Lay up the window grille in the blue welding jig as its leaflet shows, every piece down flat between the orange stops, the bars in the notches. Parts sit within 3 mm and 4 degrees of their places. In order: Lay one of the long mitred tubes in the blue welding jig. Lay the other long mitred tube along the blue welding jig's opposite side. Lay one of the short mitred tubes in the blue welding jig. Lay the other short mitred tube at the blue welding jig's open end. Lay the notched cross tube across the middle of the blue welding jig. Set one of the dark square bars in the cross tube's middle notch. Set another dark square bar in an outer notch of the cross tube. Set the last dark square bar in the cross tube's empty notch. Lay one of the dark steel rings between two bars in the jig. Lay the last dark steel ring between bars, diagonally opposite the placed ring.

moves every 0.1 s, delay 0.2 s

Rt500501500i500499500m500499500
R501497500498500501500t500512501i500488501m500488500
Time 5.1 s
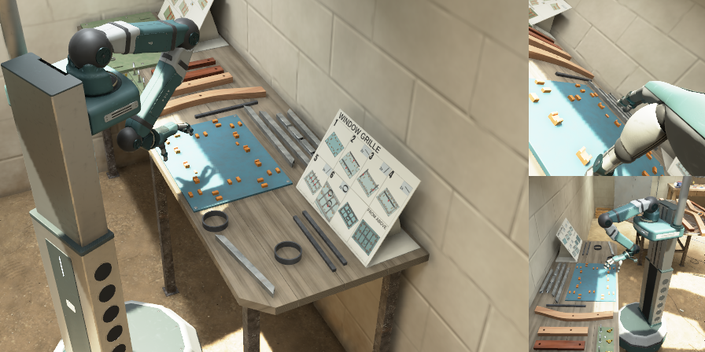C537 R430831738528588538561453564096t515488623i521606624m504606625e441735745

R502492499496500503500t500511501i500487501
R506490502492501506500t500515501i500486501m500488500
R512491505489501508500t500512500i500488500m500488500
R521496513488502509500t500513500i500489500m500488500
R531502521487502510500t500513500i500490500m500488500
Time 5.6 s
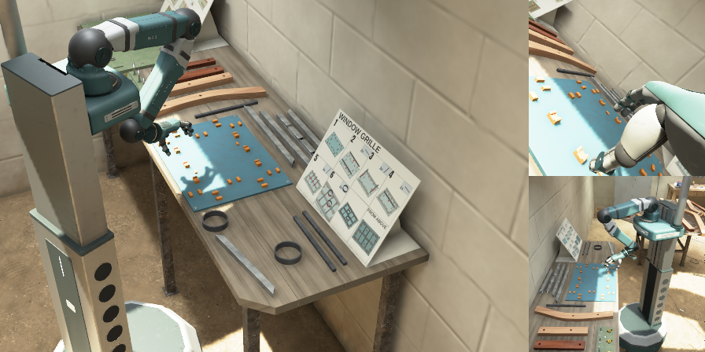C537 R432829738523593530564462567076t515502624i521591626m504594625e443727745

R539503527488502510500t500512500i500489500m500488500
R543501529490502508500t500510500i500488500m500488500
R542498528492502506500t500509500i500495500m500489500
R539496526494502505500t500502500i500495500m500495500
R532494521496502504500t500503500m500497500
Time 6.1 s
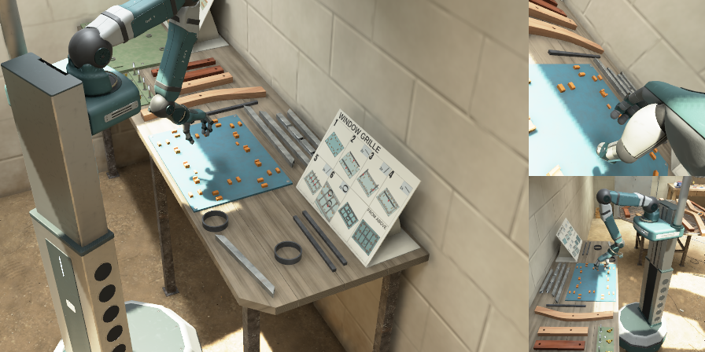C537 R449830750509599510570486570040t515519624i521573626m504575625e445699741

R524494515497501503500i500496499
R515496508t501509498i500493498m500496499
R506498503t500504499i500497499m500498499
R501499500500500500500t499500500i500501501m500501500
R500500500t499497501m500502500
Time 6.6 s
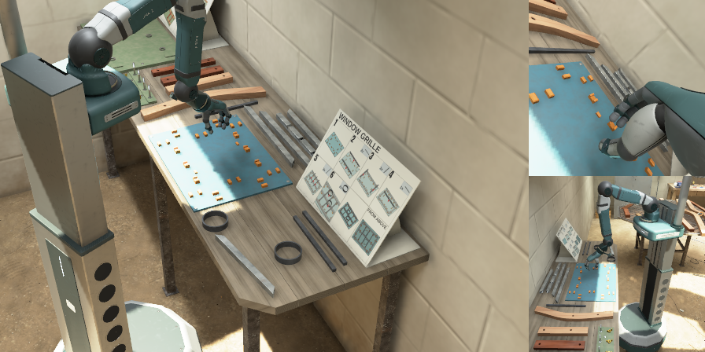C537 R462827759504600504572494569027t516526624i521567624m504569625e445688737

Rt500497501
Ri500501500
hold
Re499499499
hold
Re497499497
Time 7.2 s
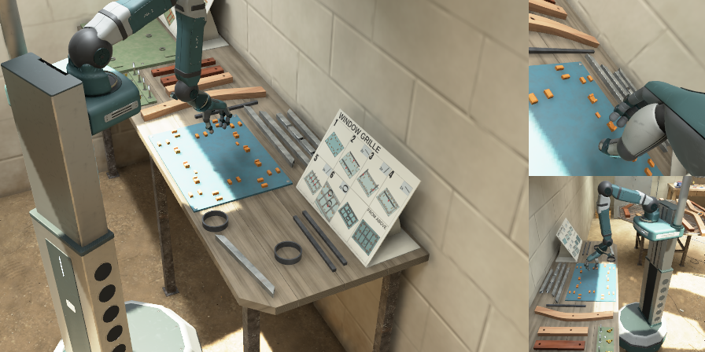C537 R462827759504600504572494569031t515524624i521570626m504570625e445688737

R500499500
Re496499496
Re496498496
Re495499495
R500499500e494499494
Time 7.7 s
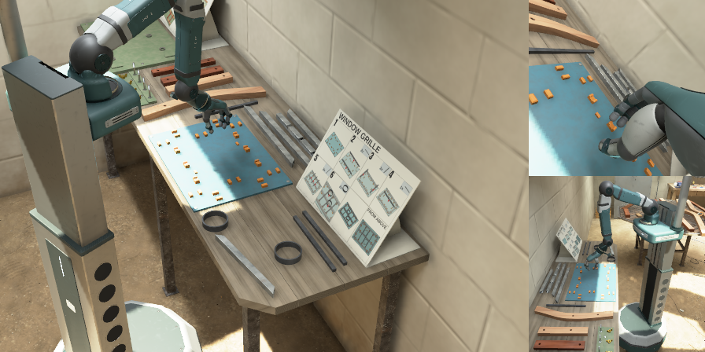C537 R462827759504600504572495569031t515524624i521570626m504570625e444688736

Re493499494
Re493499493
Re492499492
Re491500491
Re490500490
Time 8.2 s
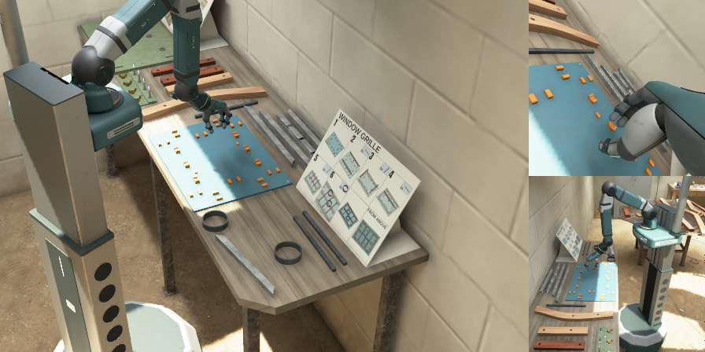C537 R462827759504600504572494569031t515524624i521570626m504570625e441688733

Re489500490
Re489500489
Re488501489
Re488501488
Re487502488
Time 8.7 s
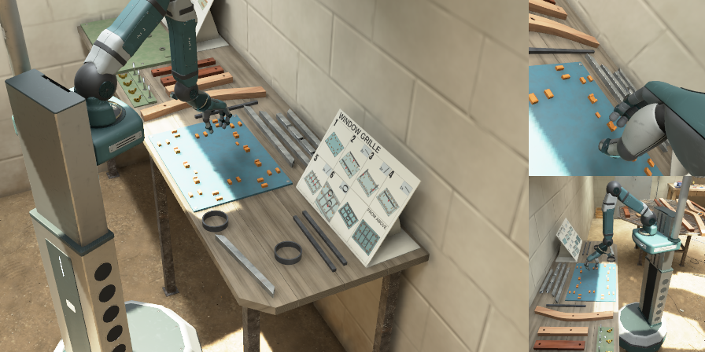C537 R462827759504600504572494569031t515524624i521570626m504570625e435688728

Re487502487
Re486503487
Re486504486
Re485505486
Re485505486
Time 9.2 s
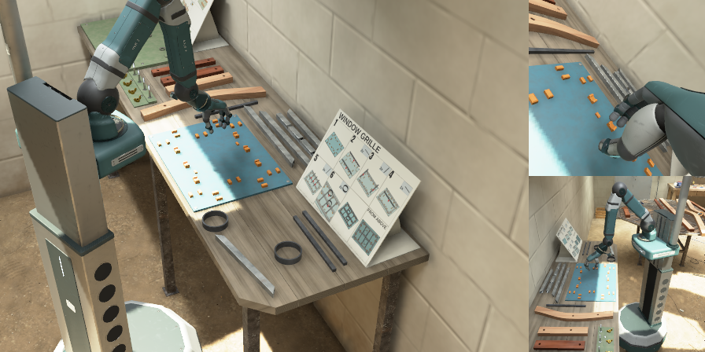C537 R462827759504600504572494569031t515524624i521570626m504570625e429690721

Re485506486
Re485507486
Re485507486
Re485508486
Re485509486
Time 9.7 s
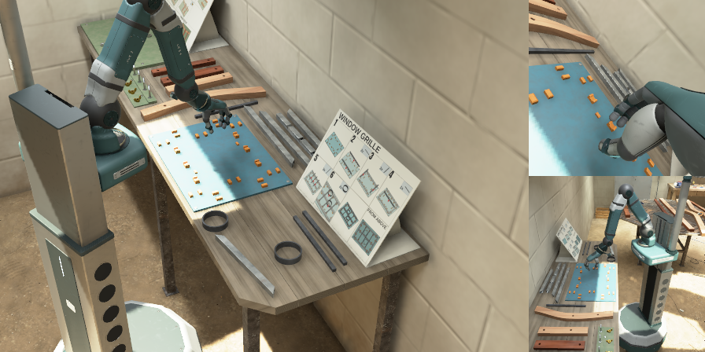C537 R462827759504600504572494569031t515524624i521570626m504570625e421693714

Re487508488
R500501500e490507490
Re492506492
Re493506493
Re494505494
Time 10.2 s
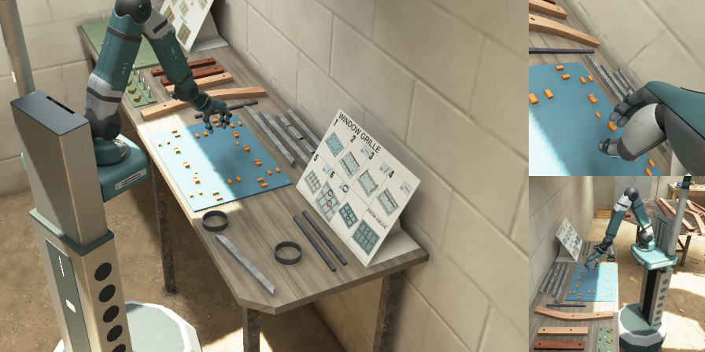C537 R462827759504600504572494569031t515524624i521570626m504570625e413698706

hold
Re497503497
hold
hold
hold
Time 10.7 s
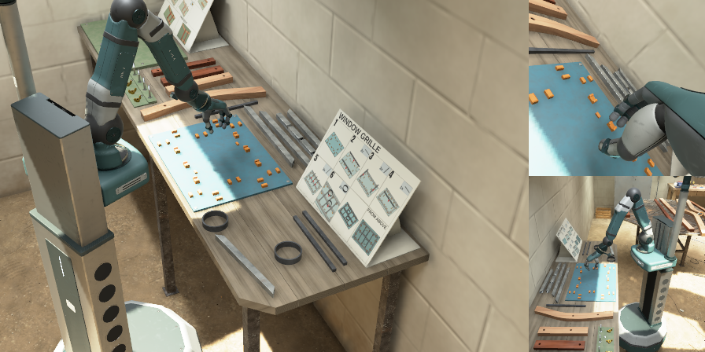C537 R462827759504600504572495569031t515524624i521570626m504570625e411699704

hold
R502501499497498500500
R503501498494495499500
R505501497491492499500
R506501496489489499500
R507502495487487499500
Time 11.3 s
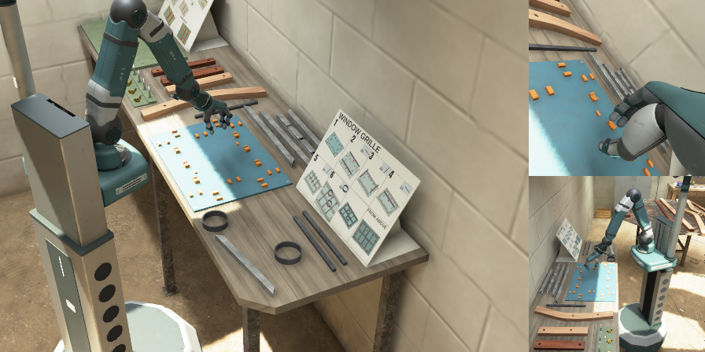C537 R463827758504600500570497572031t515524624i521570626m504570625e411699704

R508502495487486499500
R508502495487486500500
R508502494488486500500
R508502494488486500500
R508502494489486501500
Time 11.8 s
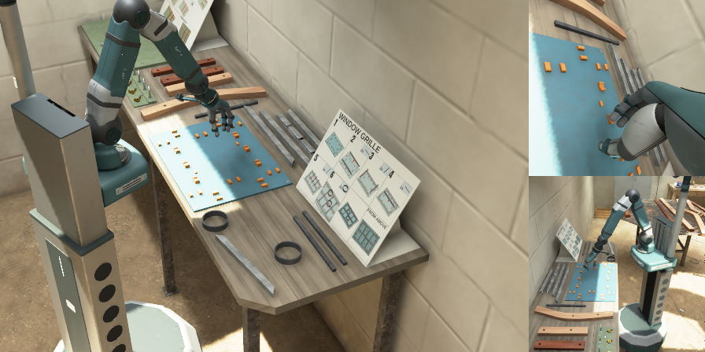C537 R466828755508597479552514585031t515524624i521570626m504570625e413700705

R507502494489486501500
R507502494489485501500
R508502494490485502500
R508502494490485502500
R508502493490484503500
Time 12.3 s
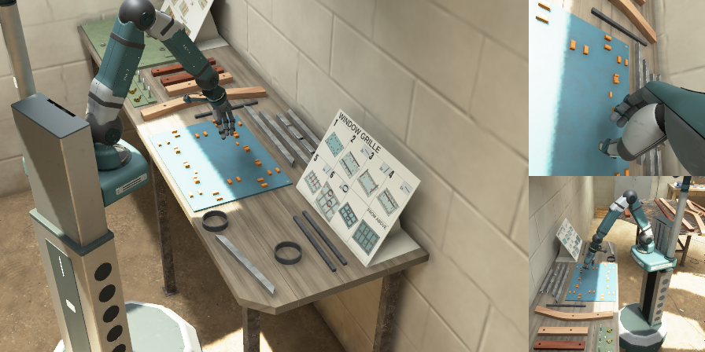C537 R470829751515592463527532591031t515524624i521570626m504570625e416702707

R507502493491484503500
R507502493491484503500
R508502493492484504500
R508502493492484504500
R508502492492484505500
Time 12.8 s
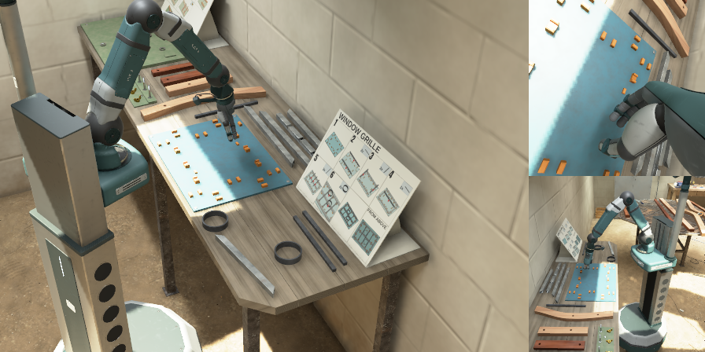C537 R475830747523585453499549587031t515524624i521570626m504570625e421705709

R507502492493484505500
R508502492493484505500
R508502492494484506500
R508502492494484506500
R508502492495483507500
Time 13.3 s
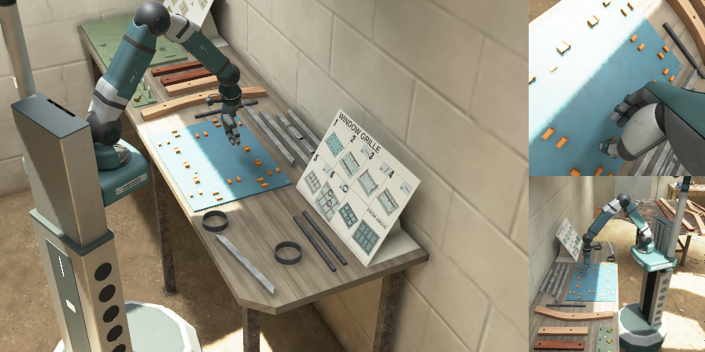C537 R479831743531581450470559575031t515524624i521570626m504570625e426708712

R508502492495483507500
R508501492496484508500
R508501492496484508500
R508501491497484508500
R508502492498484508500
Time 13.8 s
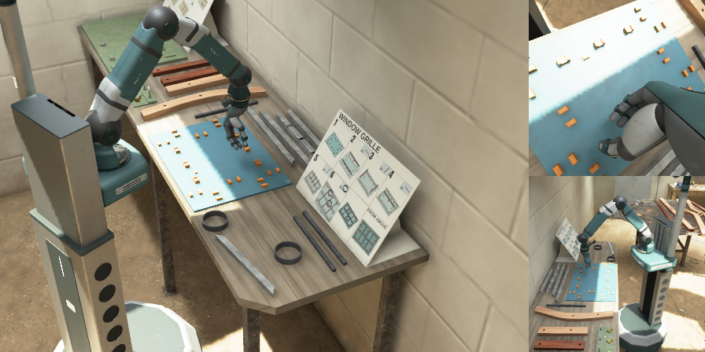C537 R483832739536580452442559556031t515524624i521570626m504570625e431712713

R508501492498484509500
R509501492498485510500
R509501492499485510500
R509501492500485510500
R508501492501485510500
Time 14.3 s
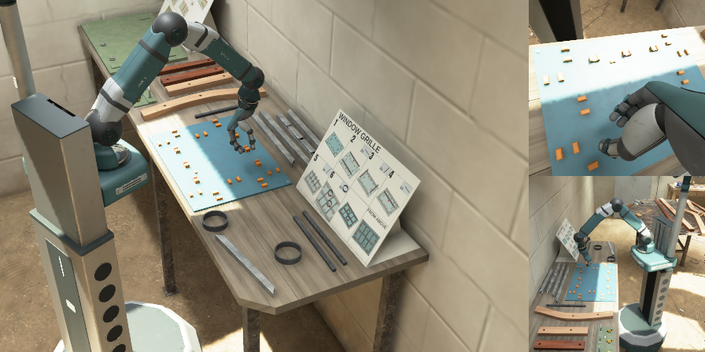C537 R488832735536584460420550533031t515524624i521570626m504570625e437717713

R509501492501485511500
R509501492502485511500
R509501492502486511500
R509501492503486511500
R510502492504487512500
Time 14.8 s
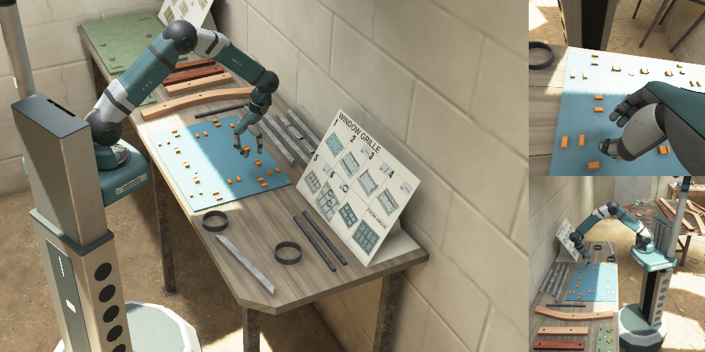C537 R493833730528591470406532508031t515524624i521570626m504570625e444723713

R509501493504488511500
R508501494504489510500
R506501495504491508500
R505501496503494506500
R502500498501497503500
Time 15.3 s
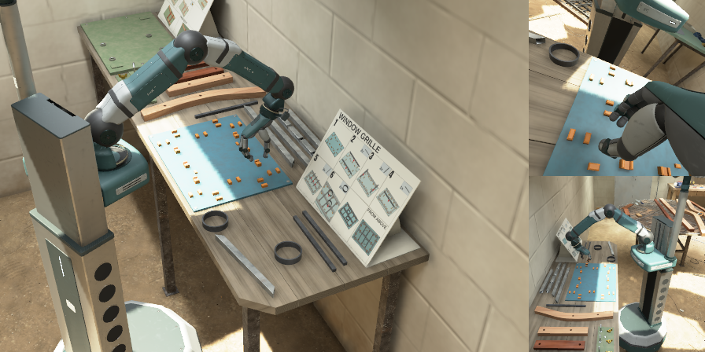C537 R498834726515597482402512487031t515524624i521570626m504570625e451730712

R500500500
hold
hold
B500500501
B504500509
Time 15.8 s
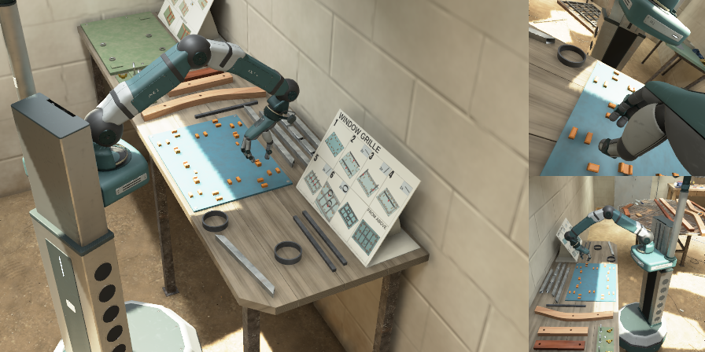C537 R499834725510598485402507481031t515524624i521570626m504570625e453732711

B512500524
B520501541
R501501503 B526501555
R499500503 B530502564
B533502569
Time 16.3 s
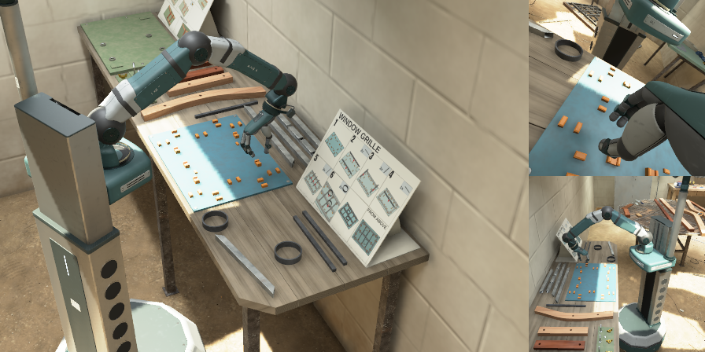C537 R498834736511598486403507475031t515524624i521570626m504570625e453732719

B533502569
B531502564
B526501555
R500500499 B520501541
B512501525
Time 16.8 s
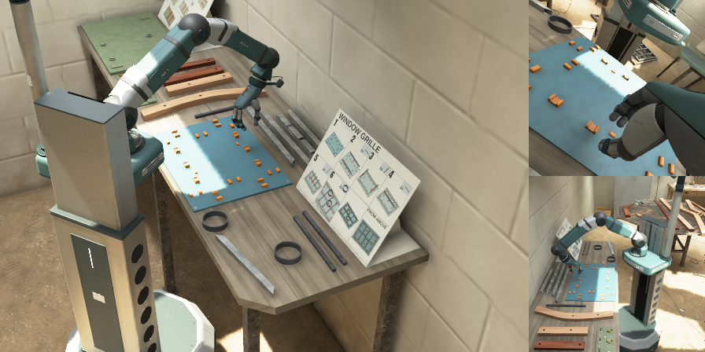C537 R488834777514598489412507452031t515524625i521570626m504570625e448732750

R501500498
R501499497
hold
R501500500
hold
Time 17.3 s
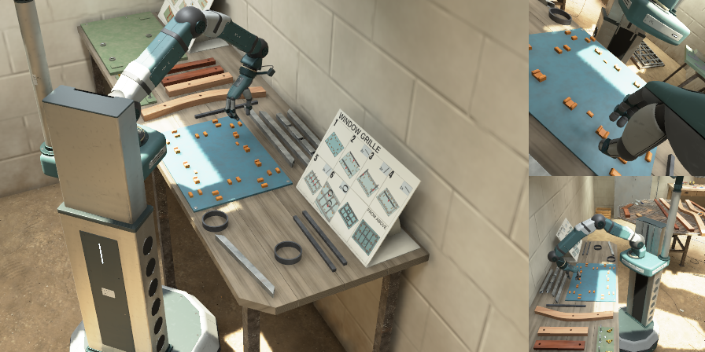C537 R482834790515598490416507445031t515524624i521570626m504570625e445733760

hold
hold
R508501500500502500500t500502500i500499500
R518502500500503500500t501510498i500494499m500498500
R528503499500505500500t500503500i500497500m500496501
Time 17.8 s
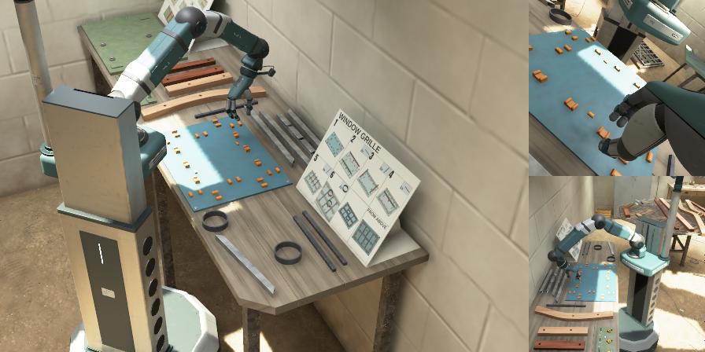C537 R483834790515598490416507446031t515524625i521570626m504570625e446733760

R534503499500506500500t500509498i500494499m500497500
R536503500500506500500t499498501i500500501m500498500
R534503500500505500500i500501500
R526503500500504499500
R518502501500503499500i500501500
